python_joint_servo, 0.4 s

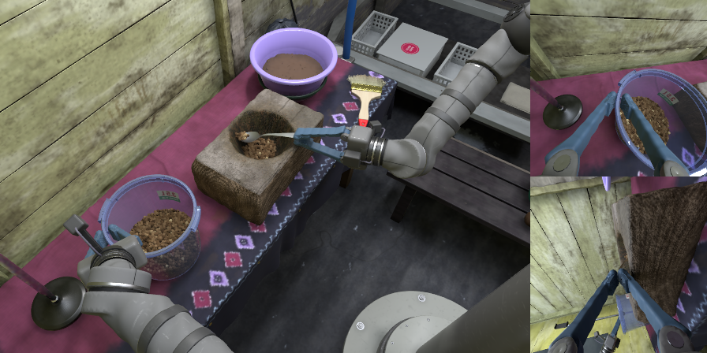R joints 36 34 -97 89 -37 -76 54, 567 -128 145, 98 15 -13, -13 -1 -99, 0. L joints 38 28 -33 54 -120 40 -48, 763 298 159, 70 -35 -61, -45 -89 0, 9. Camera 306 434 850, 31 -49 -81, -85 -52 -2
right.servo_j([0.632, 0.591, -1.686, 1.553, -0.643, -1.322, 0.936])
right.gripper.move(0.000)
left.servo_j([0.656, 0.493, -0.570, 0.938, -2.088, 0.691, -0.844])
left.gripper.move(0.009)

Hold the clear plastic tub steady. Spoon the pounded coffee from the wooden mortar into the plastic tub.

right.servo_j([0.564, 0.556, -1.663, 1.456, -0.841, -1.450, 1.114])
left.servo_j([0.656, 0.494, -0.572, 0.940, -2.089, 0.689, -0.847])
left.gripper.move(0.000)
